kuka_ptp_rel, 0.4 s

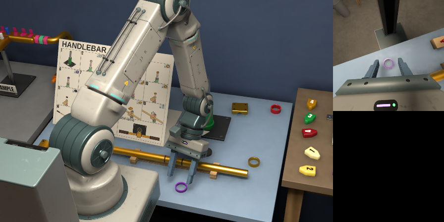R joints 18 52 -6 122 -1 38 -8, 313 -133 830, -51 12 -85, 24 97 -1, 54. Torso joints 607. Base. Camera -603 -460 1860, 73 28 -63, 31 -95 -6

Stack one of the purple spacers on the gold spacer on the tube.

PTP_REL {A1 0.37, A2 3.29, A3 0.14, A4 -1.13, A5 0.06, A6 -2.20, A7 -0.09}
